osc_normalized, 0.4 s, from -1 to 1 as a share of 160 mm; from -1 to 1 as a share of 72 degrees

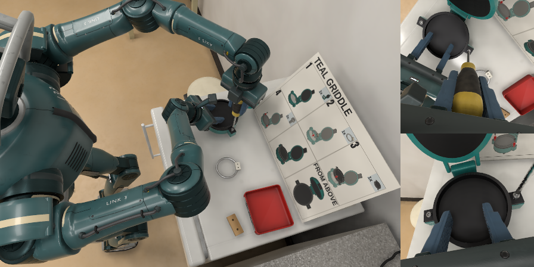R 524 91 909, 69 22 -69, 31 -95 0, 46. L 557 25 1053, 0 -1 -100, 58 -81 1, 29. Base. Camera 328 -354 1743, 14 41 -90, 97 -23 4

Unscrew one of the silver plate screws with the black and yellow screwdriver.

[0.000, 0.000, 0.000, 0.000, 0.000, 0.000, 0.17, -0.003, 0.032, -0.029, 0.005, -0.004, -0.524, 0.99, 0.000, 0.000, 0.000]
